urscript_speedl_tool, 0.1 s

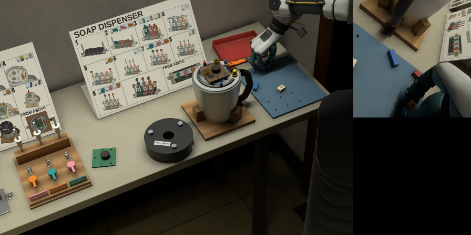R 204 1323 1581, 0 100 0, -91 0 -41, 5, tips 15 35 124, 23 50 124, 6 60 125, -10 43 56, -22 42 50. Base. Camera 2150, -5 70 71, 100 7 0

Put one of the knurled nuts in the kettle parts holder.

speedl(in_tool([0.001, 0.005, 0.009, 0.00, 0.00, 0.00]), a=5)
rq_move(255)
set_thumb([-0.001, -0.011, 0.011])
set_index([0.011, 0.012, 0.001])
set_middle([0.000, 0.000, 0.000])
set_ring([0.000, 0.000, 0.000])
set_little([0.000, 0.000, 0.000])
set_base([0.000, 0.000, 0.00])
